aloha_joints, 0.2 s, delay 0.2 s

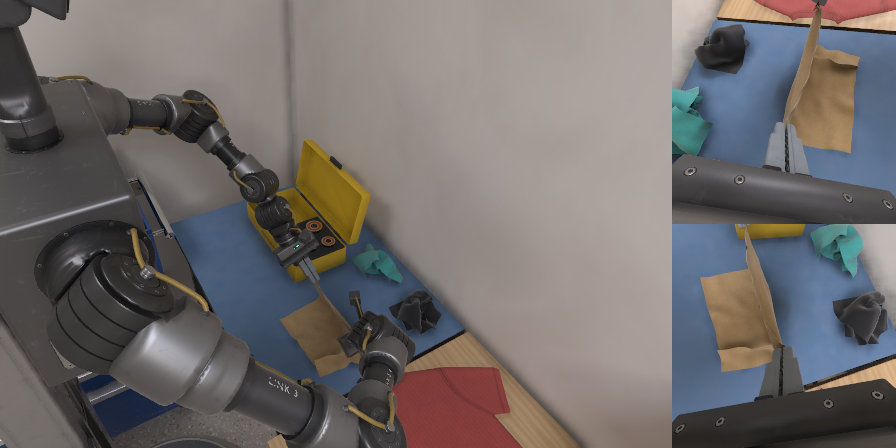R joints 41 30 -70 83 -39 -20 22, 533 -105 110, 28 52 -81, 96 -9 27, 1. L joints 63 31 -111 86 -16 -10 42, 531 117 111, 27 -52 -81, -96 -8 -27, 2. Torso joints 931. Base. Camera 88 -672 1072, 41 64 -65, 85 -52 3
[1.097, 0.546, -1.944, 1.494, -0.285, -0.180, 0.730, 0.01, 0.715, 0.528, -1.214, 1.446, -0.685, -0.344, 0.381, 0.01, 0.931, 0.000, 0.000, 0.000]

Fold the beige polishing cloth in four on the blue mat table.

[1.039, 0.533, -1.980, 1.506, -0.242, -0.248, 0.709, 0.00, 0.655, 0.527, -1.246, 1.453, -0.630, -0.382, 0.342, 0.00, 0.931, 0.000, 0.000, 0.000]
